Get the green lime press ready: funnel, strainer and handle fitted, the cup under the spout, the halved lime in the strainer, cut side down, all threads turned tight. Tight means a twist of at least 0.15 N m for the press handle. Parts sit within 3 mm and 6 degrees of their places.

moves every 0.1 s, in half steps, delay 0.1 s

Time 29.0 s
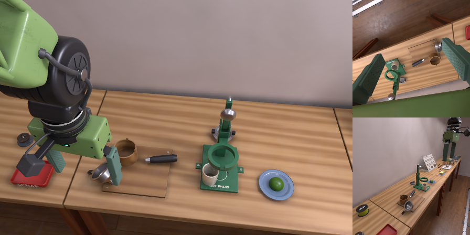C548 R458623325500600500403500523104e440470254

hold
B500495506
B500484521
B500470539
B499459552
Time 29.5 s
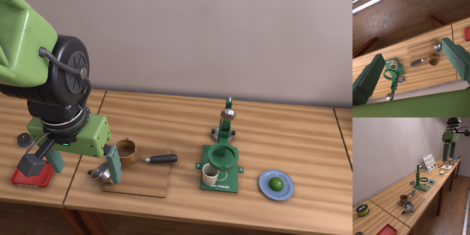C548 R458623325500600499401500517104e445470253

B497455556
B496459552
B496470539
B497485520
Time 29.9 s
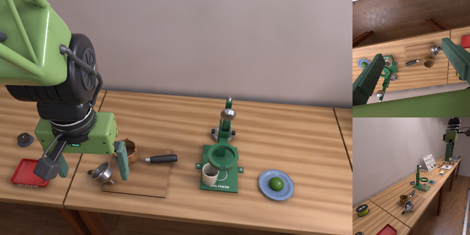C548 R461623325500600500400500503104e456470252

hold
hold
hold
hold
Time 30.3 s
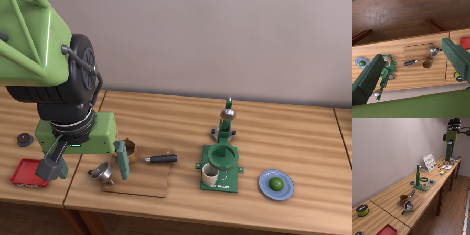C548 R460623325500600499400500501104e459470252

hold
R507514507497494497500
R516528515493488493500
R529546528487482487500
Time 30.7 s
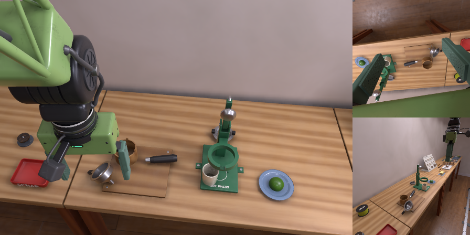C548 R462625325502600498400502498104e459470254

R536556532484478485492
R539564538483474483500
R539566538483472483476
R540564536484472482500
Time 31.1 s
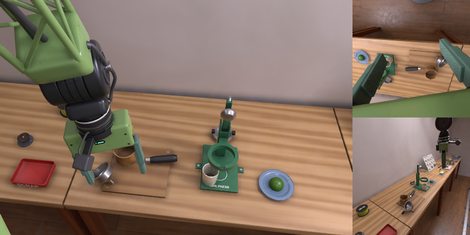C548 R469637333514598487403511480092e459474279

R542562538483472480489
R540564539483474480500
R542564540483474480500
R543562539483472483500
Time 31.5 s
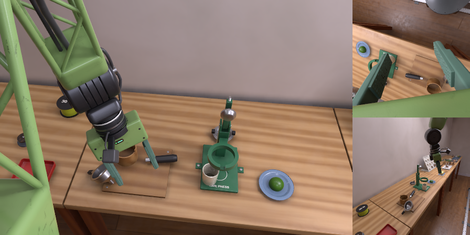C548 R478652341531593479411520458076e459484308

R542562540483472483500
R540562542484474482500
R540562542483472480500
R542562540483472480500
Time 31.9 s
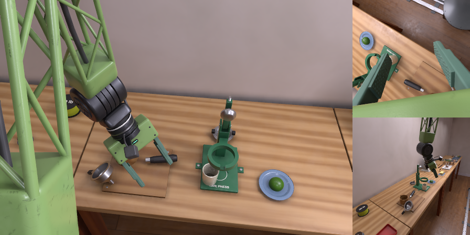C548 R489667351549584475427524436076e458502341

R542562543484472482500
R540560542484472482500
R540560542484472482500
R539560546483472480500
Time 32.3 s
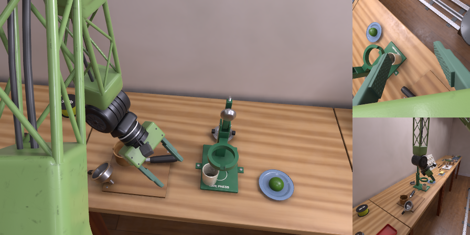C548 R496679359563574476443523421076e457515357

R540560545481472482500
R540560545483472483500
R540560545484472482500
R539560546484472482500
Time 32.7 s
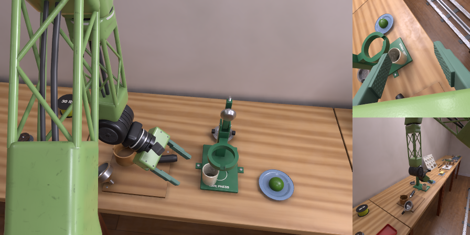C548 R506694370577561482466517407076e457540380

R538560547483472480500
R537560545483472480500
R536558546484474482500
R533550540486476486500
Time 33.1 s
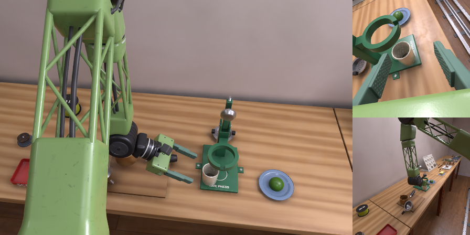C548 R513706379586549491485508401076e458557391

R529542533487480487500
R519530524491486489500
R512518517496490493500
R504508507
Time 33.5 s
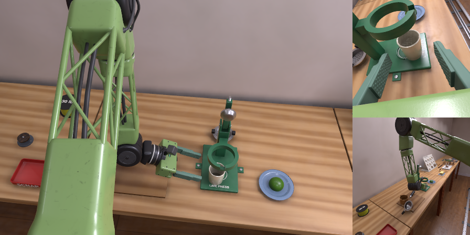C548 R519715386591541498498500400076e461573399

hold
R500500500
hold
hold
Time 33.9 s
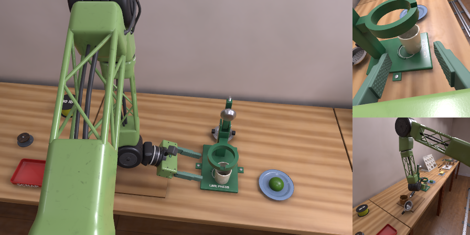C548 R519715386591541500499500400076e461574400

hold
R517502503
R537506502
R557514502499500499500
R564520503
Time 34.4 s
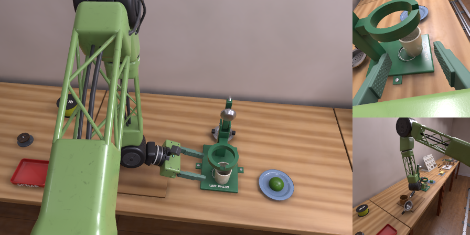C548 R524716386591541500499500400076e469576400

R564528503500498500500
R557532502
R544532501
R534528499
